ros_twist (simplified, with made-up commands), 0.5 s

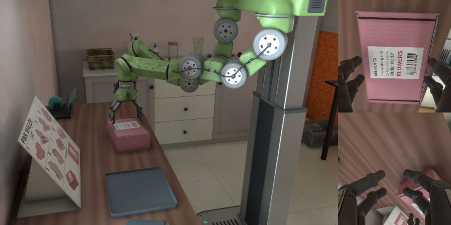R 558 -345 955, 33 7 -94, -79 56 -24, 30, tips 18 -23 146, 18 23 146, -18 23 147, -18 -23 147. L 568 -148 911, 2 0 -100, -99 -13 -2, 113, tips 19 64 146, 18 -64 146, -18 -64 146, -18 64 146. Base. Camera 731 1234 1475, -24 -90 -36, -97 25 2

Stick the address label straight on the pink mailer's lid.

right_twist: {linear: {x: 0.000, y: 0.000, z: 0.000}, angular: {x: 0.00, y: 0.00, z: 0.00}}
right_gripper: {position: 0.030}
right_thumb: {thumb_x: 0.000, thumb_y: 0.000, thumb_z: 0.000}
right_index: {index_x: 0.000, index_y: 0.000, index_z: 0.000}
right_middle: {middle_x: 0.000, middle_y: 0.000, middle_z: 0.000}
right_ring: {ring_x: 0.000, ring_y: 0.000, ring_z: 0.000}
left_twist: {linear: {x: -0.004, y: 0.002, z: 0.005}, angular: {x: 0.00, y: 0.00, z: 0.00}}
left_gripper: {position: 0.101}
left_thumb: {thumb_x: 0.000, thumb_y: -0.017, thumb_z: 0.001}
left_index: {index_x: 0.000, index_y: 0.018, index_z: 0.000}
left_middle: {middle_x: 0.000, middle_y: 0.018, middle_z: 0.000}
left_ring: {ring_x: 0.000, ring_y: -0.017, ring_z: 0.000}
cmd_vel: {linear: {x: 0.000, y: 0.000}, angular: {z: 0.000}}
